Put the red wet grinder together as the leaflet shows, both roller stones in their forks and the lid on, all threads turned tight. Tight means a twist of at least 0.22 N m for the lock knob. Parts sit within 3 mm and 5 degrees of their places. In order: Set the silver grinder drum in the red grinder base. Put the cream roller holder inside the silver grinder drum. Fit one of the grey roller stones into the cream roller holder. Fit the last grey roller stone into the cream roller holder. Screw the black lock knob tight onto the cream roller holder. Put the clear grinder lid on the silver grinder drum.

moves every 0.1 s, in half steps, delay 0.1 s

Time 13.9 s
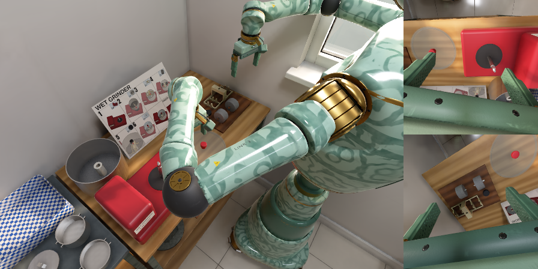C552 R544645451499600500420499440110e614587469 L490658370501600500420501440110e494600298

hold
B499501499
B498505495
B497510490
B495515485
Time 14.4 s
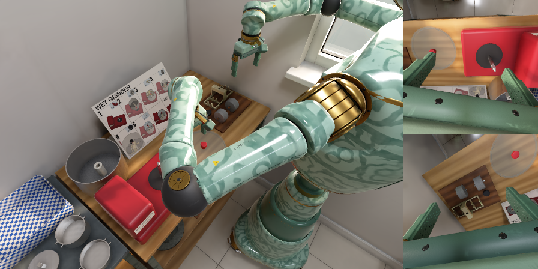C552 R544645451499600500419499441110e615587469 L489658370501600500419501441110e493600297

L497500497 B493520481
B491524476
R500498497 B490528472
B489532468
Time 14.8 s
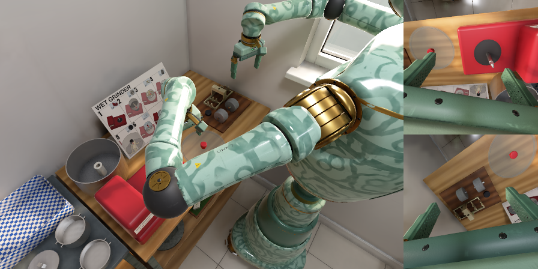C552 R544645447499600500416499446110e615587462 L484658370501600500416501446110e485600297

B488536465
B487538463
B487540461
B486541460
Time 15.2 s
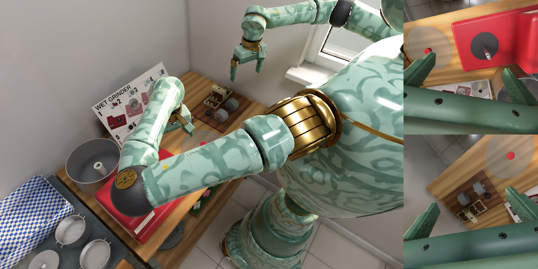C552 R544645441499600500411499455110e616587449 L476658370501600500411501455110e470600298

B486541459
B486541460
B487540461
B487538462
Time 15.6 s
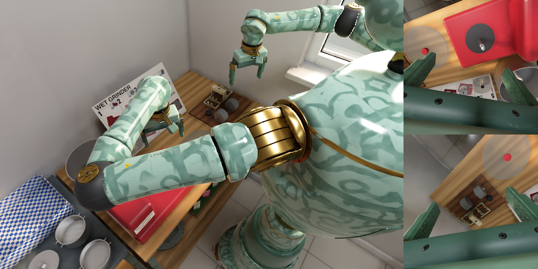C552 R543645434499600500406499465110e616587433 L467658372501600500406501466110e453600301

B488536464
B488534467
B489530471
B491526475
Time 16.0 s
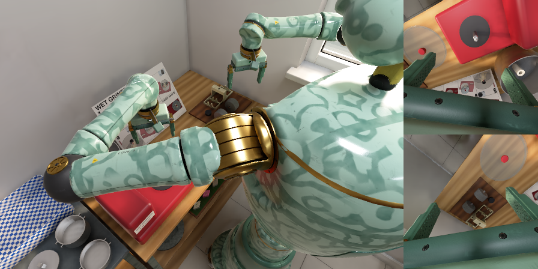C552 R541645428499600500403499475110e613587420 L460658374501600500403501475110e438600305

B493522479
B494517483
B495512488
B497507493
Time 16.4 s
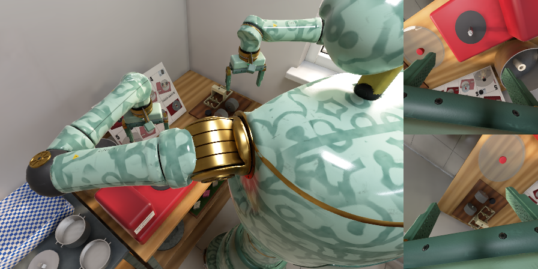C552 R539645425499600501402500481110e611587412 L455658375501600500402501481110e429600308

hold
R503500500
hold
hold
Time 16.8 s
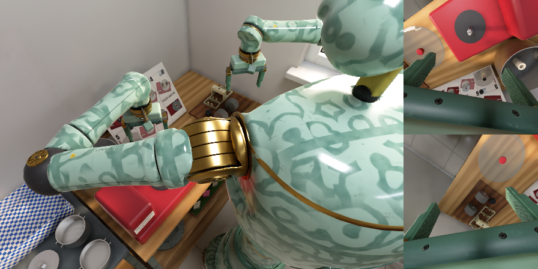C552 R540645425499600501402499481110e611587410 L455658376501600500402501482110e427600308

hold
hold
hold
Re500502500 Le500504500
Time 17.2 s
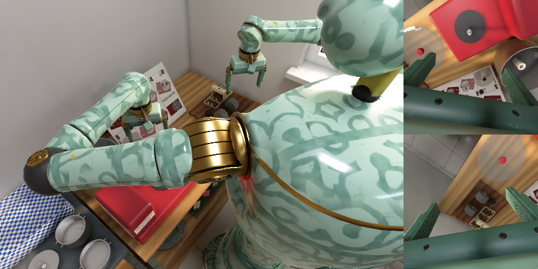C552 R540645425499600501402499481110e611587410 L455658376501600500402501482110e427600308

R500498500e501504501 L500498500e499508501
Re501508501 Le497510500
Re501510501 Le497514500
Re501510501 L501496499e499516501
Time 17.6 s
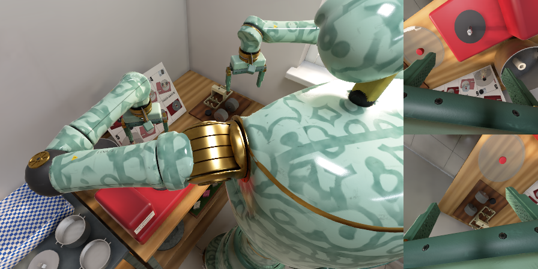C552 R540645425499600501402499481110e611588410 L455658376501600500402501482110e427602309

R503498500e501512501 Le497520503
Re501514501 Le497522503
Re500516503 Le497526503
Re499516501 Le498528504
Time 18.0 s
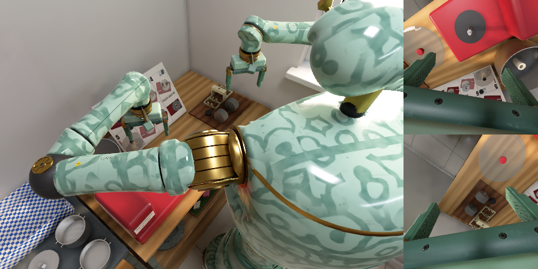C552 R540645425499600501402499481110e611591410 L455658376501600500402501482110e426605309

Re499514501 Le498528504
R500498500e499512501 Le498526504
Re499512501 Le498526504
Re499512501 L500500500e498524507
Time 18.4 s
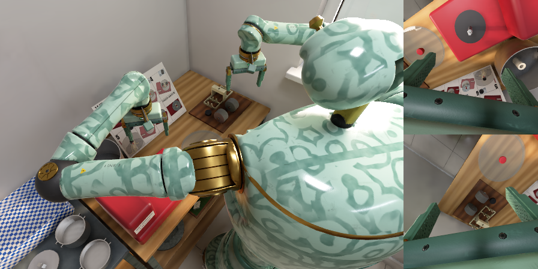C552 R540645425499600501402499481110e611594411 L455658376501600500402501482110e426611309

Re499514501 L500502500e498528507
Re499516501 Le498532507
R500500500e499516501 Le498532507
Re497514500 Le498532507
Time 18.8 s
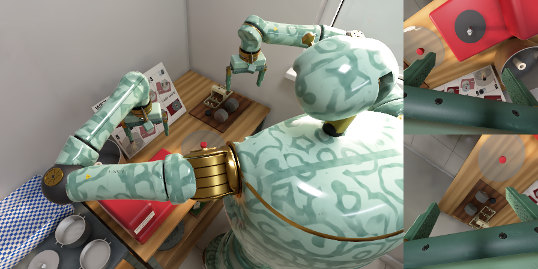C552 R540645425499600501402499481110e611596411 L455658376501600500402501482110e425617310

Re497514500 Le498532510
Re497514500 L499502499e500526508
Le500518506
R500500500
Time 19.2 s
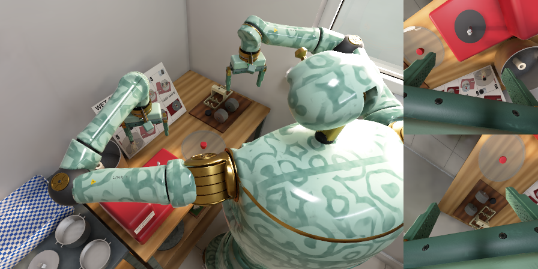C552 R540645425499600501402499481110e611600411 L455658376501600500402501482110e425623312

hold
hold
hold
L506520495500502500488
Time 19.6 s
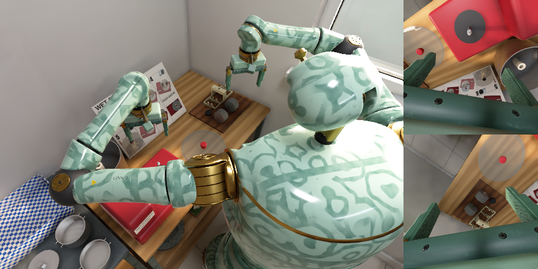C552 R540645425499600501402499481110e611600411 L455658376501600500402501482110e425623312

L509540486499502501465
L514564477500504503500
L517574474501506501484
L515566478500506500500
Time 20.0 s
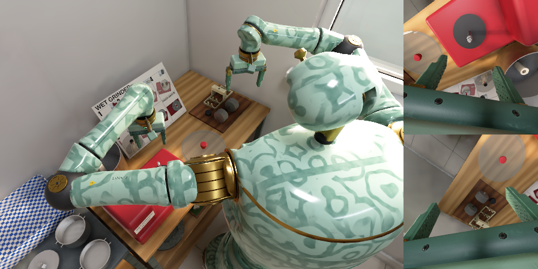C552 R540645425499600500402499481110e611600411 L457668372500600500401500484064e425622309

L511548485500504500500
L506526492
hold
hold
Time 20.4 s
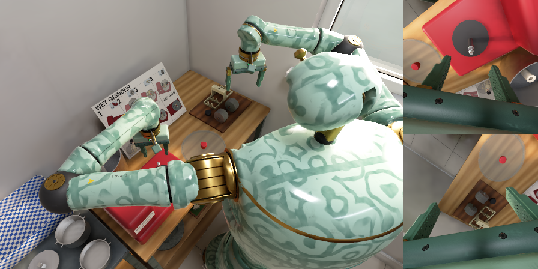C552 R540645425499600500402499481110e611600411 L459677370500600499401500486064e425618306

hold
hold
L481502503
L461506508
L434512514500502500500
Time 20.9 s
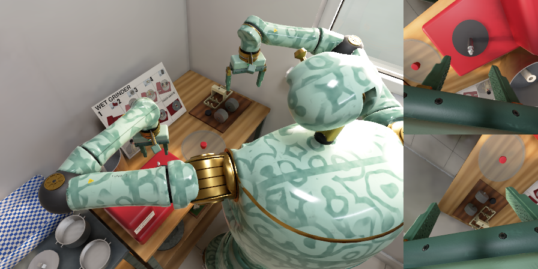C552 R540645425499600500402499481110e611600411 L458677370500600500401500486064e425617305

L414516518
L401518522
L397518523
L394518523
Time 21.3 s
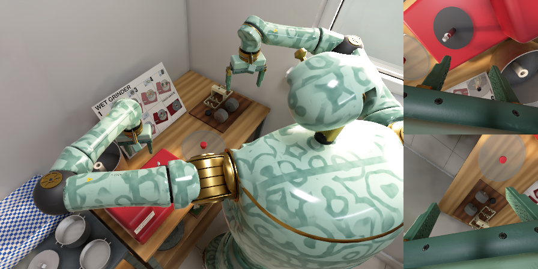C552 R540645425499600501402499481110e611600411 L441680374500600500401500487064e426614304

L394518523
L395520524
L394522526501502501500
L395528524
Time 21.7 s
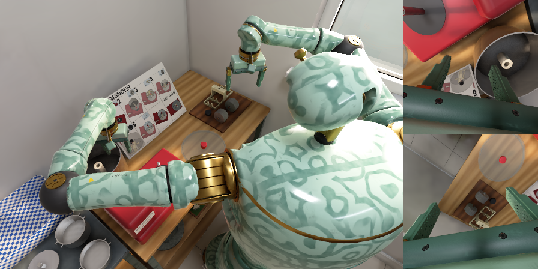C552 R540645425499600501402499481110e611600411 L419684378500600500401500487064e425620306

L400538523
L405550524
L412560522
L431572516
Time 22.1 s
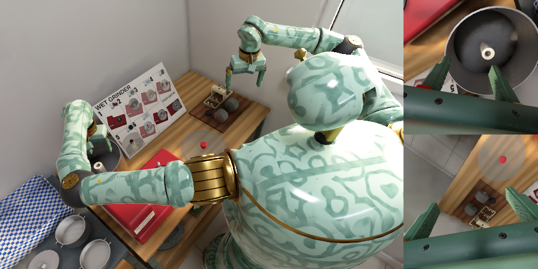C552 R540645425499600501402499481110e611600411 L398692383501600500401501488064e427634316

L451578512
L473566506
L488548505
L497526503
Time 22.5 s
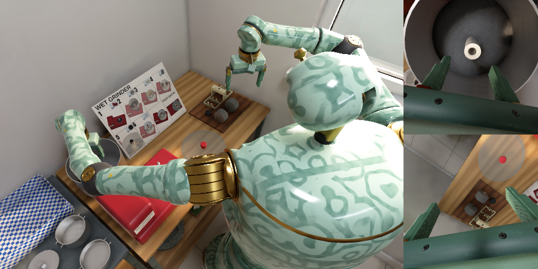C552 R540645425499600501402499481110e611600411 L387707385501600500401501488064e431644328

hold
hold
hold
hold
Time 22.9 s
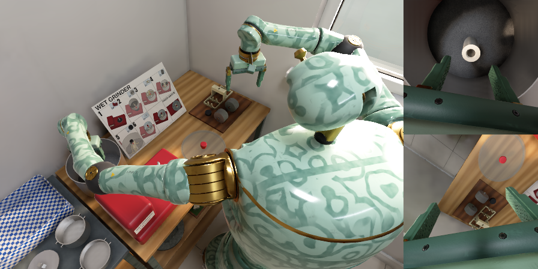C552 R540645425499600501402499481110e611600411 L386711385500600500401500488064e431646329

hold
L502518496
L503540492
L503556492
L500560494
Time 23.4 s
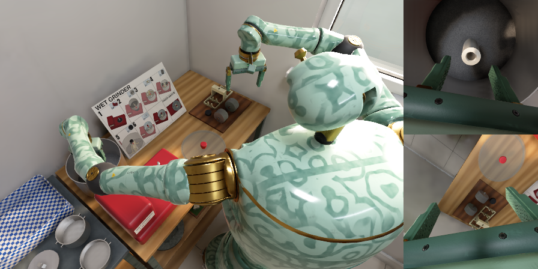C552 R540645425499600501402499481110e611600411 L387715384500600500401500488064e432647329

L501560499
L500556500
L500548500e511516525
L500538500
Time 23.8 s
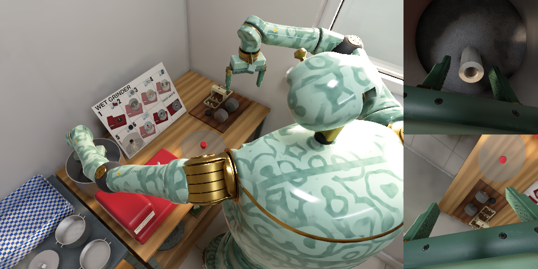C552 R540645425499600501402499481110e611600411 L387727384500600500401500488064e435652334

R500498497 L500520500
hold
hold
L500498500500500500460
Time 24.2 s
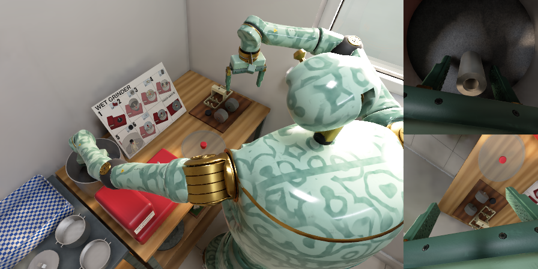C552 R540645425499600501402499481110e611600411 L387733384500600500401500488064e437654336

L500500500500500500460
L500500500500500500460
L501500499500500500490
L501500499501500501490
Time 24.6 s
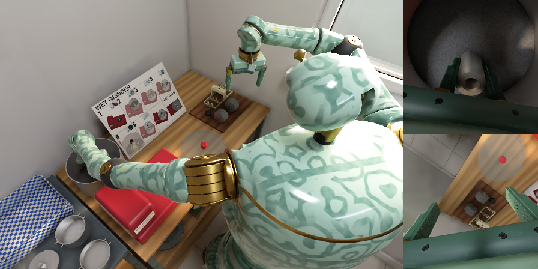C552 R540645425499600501402499481110e611600411 L387732384500600500401500488035e437654337

L500500500501500501490
hold
hold
hold
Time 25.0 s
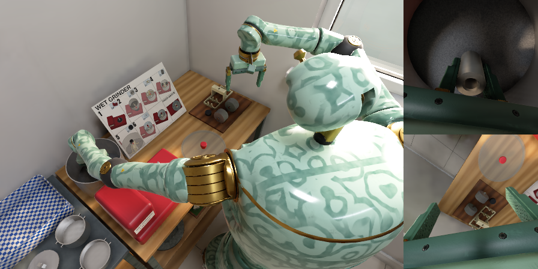C552 R540645425499600500402499481110e611600411 L387732384501600500401501488035e437654337

hold
hold
L500486500
L501472499
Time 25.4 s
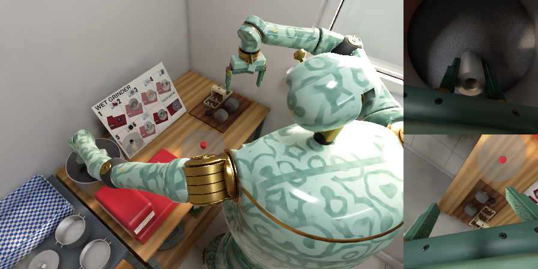C552 R540645425499600500402499481110e611600411 L387732384501600500401501488035e437654337

L500452500
L500430500
L501396501
L500384500
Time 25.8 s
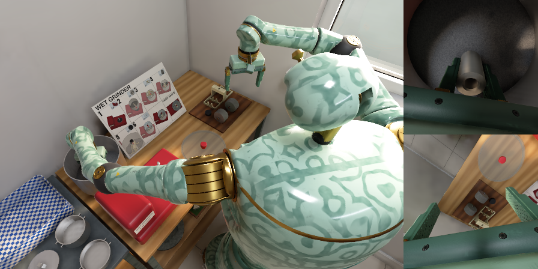C552 R539645425499600500402500481110e611600411 L387725384500600499401500488035e434652332

L497378500501502501500
L500384500
L499380501
L500380500
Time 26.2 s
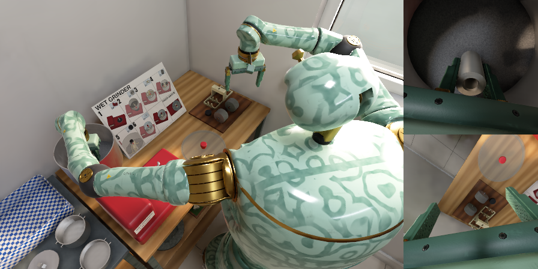C552 R539645425500600500402500481110e611600411 L387707384501600499401500489035e430643326

L504378499
L511382498
L534396493
L562416488
